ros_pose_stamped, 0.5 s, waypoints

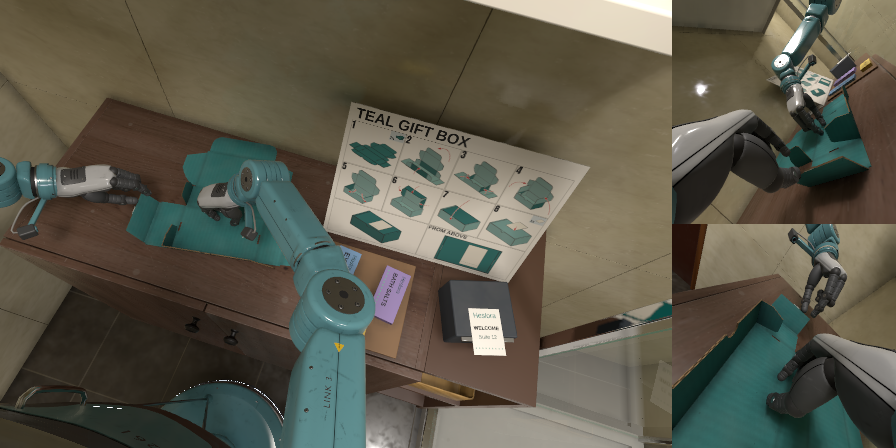R 520 74 18, 0 -1 -100, 2 100 -1, 12, tips 15 27 124, 15 65 126, 7 43 74. L 494 240 68, 30 -45 -84, -46 71 -54, 10, tips 16 -30 124, 15 -66 126, 6 -43 74. Base. Camera 211 -199 797, 43 5 -90, 28 -96 8
right_pose: {position: {x: 0.5202, y: 0.0743, z: 0.0177}, orientation: {x: 0.011, y: 1.000, z: -0.005, w: 0.000}}
right_gripper: {position: 0.0124}
right_thumb: {thumb_x: 0.0148, thumb_y: 0.0270, thumb_z: 0.1244}
right_index: {index_x: 0.0152, index_y: 0.0654, index_z: 0.1264}
right_middle: {middle_x: 0.0066, middle_y: 0.0434, middle_z: 0.0744}
left_pose: {position: {x: 0.4941, y: 0.2401, z: 0.0682}, orientation: {x: -0.274, y: 0.920, z: -0.268, w: 0.083}}
left_gripper: {position: 0.0101}
left_thumb: {thumb_x: 0.0155, thumb_y: -0.0295, thumb_z: 0.1238}
left_index: {index_x: 0.0153, index_y: -0.0658, index_z: 0.1259}
left_middle: {middle_x: 0.0064, middle_y: -0.0434, middle_z: 0.0741}
base: {forward: 0.0000, left: 0.0000, turn_left: 0.000}

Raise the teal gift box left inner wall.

right_pose: {position: {x: 0.5181, y: 0.0715, z: 0.0047}, orientation: {x: 0.010, y: 1.000, z: -0.016, w: -0.003}}
right_gripper: {position: 0.0189}
right_thumb: {thumb_x: 0.0145, thumb_y: 0.0268, thumb_z: 0.1244}
right_index: {index_x: 0.0141, index_y: 0.0772, index_z: 0.1282}
right_middle: {middle_x: 0.0065, middle_y: 0.0435, middle_z: 0.0740}
left_pose: {position: {x: 0.4952, y: 0.2481, z: 0.0849}, orientation: {x: -0.274, y: 0.919, z: -0.272, w: 0.082}}
left_gripper: {position: 0.0117}
left_thumb: {thumb_x: 0.0155, thumb_y: -0.0277, thumb_z: 0.1246}
left_index: {index_x: 0.0152, index_y: -0.0659, index_z: 0.1259}
left_middle: {middle_x: 0.0060, middle_y: -0.0435, middle_z: 0.0741}
